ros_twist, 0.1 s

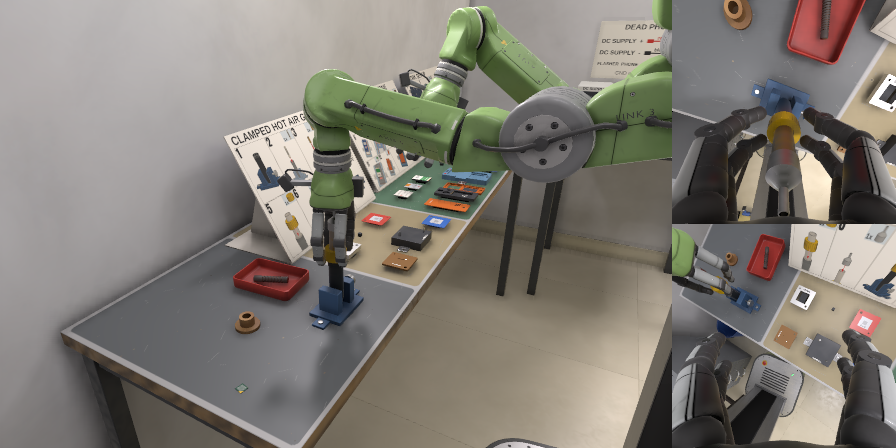R 431 -137 231, 32 32 -89, 34 -92 -21, 126, tips 18 -74 147, 18 74 147, -18 74 147, -18 -74 147. L 514 98 119, 0 0 -100, 17 -99 0, 40, tips 19 29 147, 18 -28 147, -18 -28 146, -18 28 146. Base. Camera 261 743 492, 33 -85 -42, -94 -35 -3

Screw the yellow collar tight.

right_twist: {linear: {x: 0.000, y: 0.000, z: 0.000}, angular: {x: 0.00, y: 0.00, z: 0.00}}
right_gripper: {position: 0.126}
right_thumb: {thumb_x: 0.000, thumb_y: 0.000, thumb_z: 0.000}
right_index: {index_x: 0.000, index_y: 0.000, index_z: 0.000}
right_middle: {middle_x: 0.000, middle_y: 0.000, middle_z: 0.000}
right_ring: {ring_x: 0.000, ring_y: 0.000, ring_z: 0.000}
left_twist: {linear: {x: 0.000, y: 0.000, z: 0.000}, angular: {x: 0.00, y: 0.00, z: 0.00}}
left_gripper: {position: 0.045}
left_thumb: {thumb_x: 0.002, thumb_y: -0.030, thumb_z: 0.001}
left_index: {index_x: 0.000, index_y: 0.000, index_z: 0.000}
left_middle: {middle_x: 0.000, middle_y: 0.018, middle_z: -0.001}
left_ring: {ring_x: 0.000, ring_y: -0.023, ring_z: -0.004}
cmd_vel: {linear: {x: 0.000, y: 0.000}, angular: {z: 0.00}}
